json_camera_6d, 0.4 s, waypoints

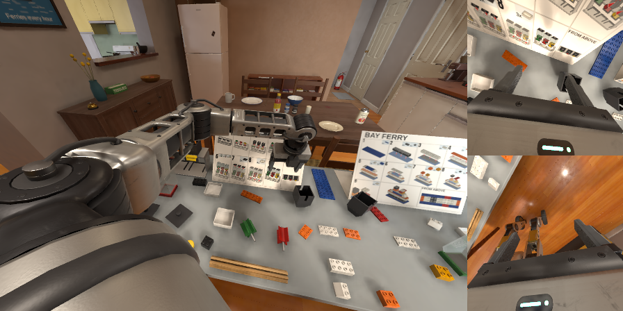R 347 319 112, 0 79 61, 71 43 -56, 110. L 189 48 593, 1 59 81, 100 4 -4, 86. Base. Head 45 38. Camera 581, 0 -79 -61
{"right": {"position": [0.347, 0.319, 0.112], "rotation": [0.708, -0.434, 0.558, 0.707, 0.434, -0.559], "gripper": 0.110}, "left": {"position": [0.189, 0.048, 0.593], "rotation": [0.059, -0.807, 0.588, 0.998, 0.043, -0.041], "gripper": 0.086}, "base": [0.000, 0.000, 0.000], "head": [0.786, 0.662]}

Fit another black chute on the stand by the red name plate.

{"right": {"position": [0.346, 0.319, 0.112], "rotation": [0.708, -0.434, 0.558, 0.707, 0.435, -0.558], "gripper": 0.110}, "left": {"position": [0.285, 0.108, 0.583], "rotation": [0.022, -0.845, 0.534, 1.000, 0.012, -0.024], "gripper": 0.086}, "base": [0.000, 0.000, 0.000], "head": [0.785, 0.662]}
